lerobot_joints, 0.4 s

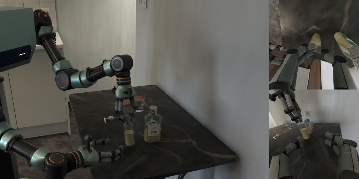R joints 28 0 51 89 -69 -7, 634 -20 845, 35 93 -10, 93 -36 -6, 60, tips 0 -39 145, 12 38 146, -12 38 146. L joints 35 -10 83 1 -107 -111, 616 128 885, 18 -17 -97, 45 89 -7, 6, tips 0 15 145, 12 -6 146, -12 -10 146. Torso joints 682. Camera 1106 -795 1427, -41 83 -36, 90 45 1
{"right_j1.pos": 27.7, "right_j2.pos": 0.0, "right_j3.pos": 50.8, "right_j4.pos": 88.6, "right_j5.pos": -68.7, "right_j6.pos": -6.9, "right_grip.pos": 47, "right_thumb_x.pos": 0.0, "right_thumb_y.pos": -38.9, "right_thumb_z.pos": 145.1, "right_index_x.pos": 11.5, "right_index_y.pos": 38.0, "right_index_z.pos": 146.1, "right_middle_x.pos": -11.5, "right_middle_y.pos": 37.6, "right_middle_z.pos": 146.4, "left_j1.pos": 35.4, "left_j2.pos": -10.2, "left_j3.pos": 82.6, "left_j4.pos": 0.5, "left_j5.pos": -106.6, "left_j6.pos": -111.0, "left_grip.pos": 4, "left_thumb_x.pos": 0.0, "left_thumb_y.pos": 14.9, "left_thumb_z.pos": 144.6, "left_index_x.pos": 11.5, "left_index_y.pos": -5.5, "left_index_z.pos": 145.6, "left_middle_x.pos": -11.5, "left_middle_y.pos": -9.9, "left_middle_z.pos": 146.2, "t1.pos": 681.9}

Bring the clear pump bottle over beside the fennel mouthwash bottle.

{"right_j1.pos": 31.9, "right_j2.pos": -3.0, "right_j3.pos": 43.4, "right_j4.pos": 87.5, "right_j5.pos": -66.8, "right_j6.pos": -10.7, "right_grip.pos": 48, "right_thumb_x.pos": 0.0, "right_thumb_y.pos": -39.2, "right_thumb_z.pos": 145.1, "right_index_x.pos": 11.5, "right_index_y.pos": 38.4, "right_index_z.pos": 146.2, "right_middle_x.pos": -11.5, "right_middle_y.pos": 38.5, "right_middle_z.pos": 146.4, "left_j1.pos": 48.7, "left_j2.pos": -15.5, "left_j3.pos": 57.4, "left_j4.pos": 0.2, "left_j5.pos": -100.1, "left_j6.pos": -116.5, "left_grip.pos": 0, "left_thumb_x.pos": 0.0, "left_thumb_y.pos": -10.1, "left_thumb_z.pos": 131.6, "left_index_x.pos": 11.5, "left_index_y.pos": 9.3, "left_index_z.pos": 138.3, "left_middle_x.pos": -11.5, "left_middle_y.pos": 14.9, "left_middle_z.pos": 132.3, "t1.pos": 681.9}
